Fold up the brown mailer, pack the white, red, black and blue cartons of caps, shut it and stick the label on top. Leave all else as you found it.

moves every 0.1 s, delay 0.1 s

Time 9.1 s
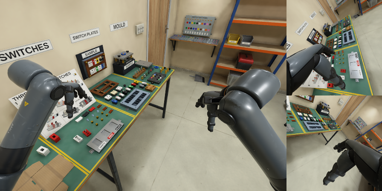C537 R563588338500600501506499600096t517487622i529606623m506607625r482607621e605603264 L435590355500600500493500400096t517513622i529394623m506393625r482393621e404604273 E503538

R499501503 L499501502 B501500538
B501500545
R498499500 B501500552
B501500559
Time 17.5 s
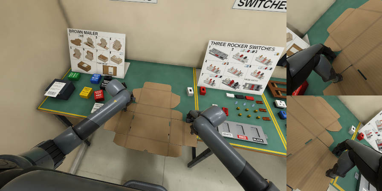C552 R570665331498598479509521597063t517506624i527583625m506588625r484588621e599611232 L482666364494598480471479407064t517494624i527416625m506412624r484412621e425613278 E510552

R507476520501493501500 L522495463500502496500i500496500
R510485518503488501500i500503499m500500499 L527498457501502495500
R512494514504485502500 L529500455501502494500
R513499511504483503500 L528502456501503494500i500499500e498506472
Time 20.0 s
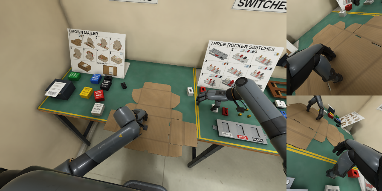C551 R595657358491599505413489548066t517506624i527588624m506588624r484588621e608593261 L502666332508599486463490408064t517494624i527413625m506414624r484410621e424619255 E510552

Rt499522500i501512498r499512499 Lr500500501
Rt499526498i501512498m500512499r499512498 Lm500488502r500501500
Rt501525496i501512498m500512498r499512497
Rt503524495i501512497m500512498r499512497 Lm500487502
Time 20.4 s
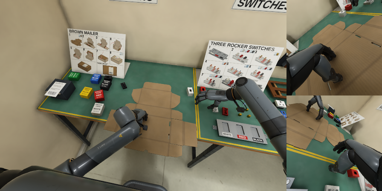C551 R595657358491599505413489548052t516532623i528600623m506603624r482603619e608593261 L502666332508599486463490408064t517494624i527413625m506414624r484410621e424619255 E510552

Rt504521494i501512496m500512497r499512496 Lr500502500
Rt504517495i501512496m500512497r499512496 Lm500486502
Ri501511495m500512496r499511495
Rt501505498i501511495m500512496r499511494 Lm500486502
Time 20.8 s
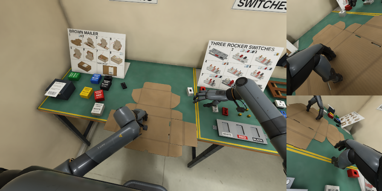C551 R595657358491599505413489548045t520553617i530613619m506617620r481617615e608593261 L502666332508599486463490408065t517494624i527413625m506414624r484412621e424619255 E510552

Ri501511494m500512495r499511494 Lm500485502
Ri501511493m500512494r499511493
Ri501510493m500510494r499509494
Ri501509493m500508496r499507495 Lm500484502
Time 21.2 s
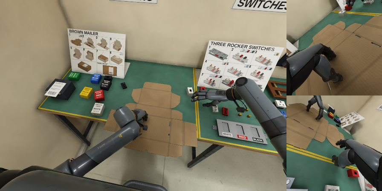C551 R595657358491599505413489548056t521557616i531627611m506633614r480631607e608593261 L502666332508599486463490408065t517494624i527413625m506413624r484412621e424619255 E510552

Ri501508493
Ri501507493m500504498r500503498
R501503503i501507493m500504498r500503498 Lm500483502
Ri501507493m500504498r500503498
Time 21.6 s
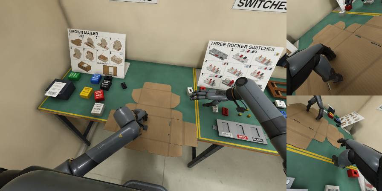C551 R595657358491599505413489548065t521557616i533637602m506640610r479637603e608593262 L502666332508599486463490408065t517494624i527413625m506413624r484412621e424619255 E510552

Rm500503498r500503498
Rm500503498r500503498 Lm500483502
Ri500502498m500503498r500503498 Lm500482502
Ri500502497r500503497
Rm500503498r500503497 Le492496512
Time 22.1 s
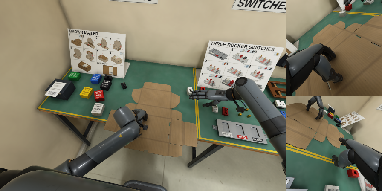C551 R595657358491599505413489548071t521557616i533643596m506646607r478642599e608593262 L502666332508599486463490408065t517494624i527413625m506413625r484412621e424619255 E510552

R501502503i500502497r500502498 L501511500e483490522
Ri500503496m500503498 L501511501m500482501e480487527
Rm500503498 Le481485528
Le487488521
